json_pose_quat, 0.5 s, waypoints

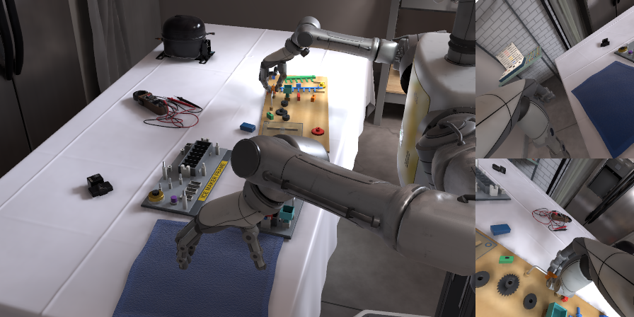R 469 -689 71, 0 0 -100, 100 2 0, 7, tips 17 39 134, 25 62 135, 6 62 135, -10 44 67. L 453 357 257, 0 0 -100, -100 0 0, 104, tips 9 10 133, 25 -112 135, 6 -113 135, -11 -113 131. Base. Camera 327 1006 875, 13 -83 -54, -99 -15 -1
{"right": {"position": [0.469, -0.689, 0.071], "rotation": [0.000, -0.699, -0.715, 0.000], "gripper": 0.007, "thumb": [0.017, 0.039, 0.134], "index": [0.025, 0.062, 0.135], "middle": [0.006, 0.062, 0.135], "ring": [-0.010, 0.044, 0.067]}, "left": {"position": [0.453, 0.357, 0.257], "rotation": [0.000, 0.707, -0.708, 0.000], "gripper": 0.104, "thumb": [0.009, 0.010, 0.133], "index": [0.025, -0.112, 0.135], "middle": [0.006, -0.113, 0.135], "ring": [-0.011, -0.113, 0.131]}, "base": [0.000, 0.000, 0.000]}

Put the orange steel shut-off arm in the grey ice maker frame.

{"right": {"position": [0.470, -0.689, 0.087], "gripper": 0.000, "thumb": [0.018, 0.058, 0.127], "index": [0.023, 0.052, 0.131], "middle": [0.006, 0.052, 0.130], "ring": [-0.010, 0.045, 0.061]}, "left": {"rotation": [0.001, 0.707, -0.708, 0.000]}}
